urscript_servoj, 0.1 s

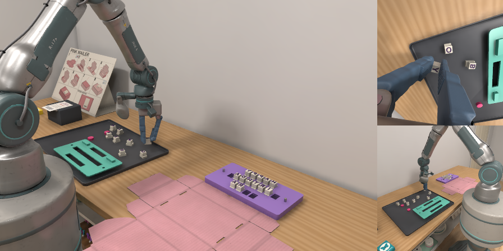R joints -20 38 110 0 32 -44, 512 175 821, -1 0 -100, -90 44 1, 16. Torso joints 145. Base. Camera -66 -869 1371, 55 74 -38, 81 -59 2
servoj([-0.3462, 0.6575, 1.9278, 0.0054, 0.5609, -0.7741])
rq_move(210)
set_torso([0.145])
set_base([0.000, 0.000, 0.0000])

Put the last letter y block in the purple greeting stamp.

servoj([-0.2795, 0.6150, 1.9109, 0.0068, 0.6222, -0.6257])
rq_move(255)
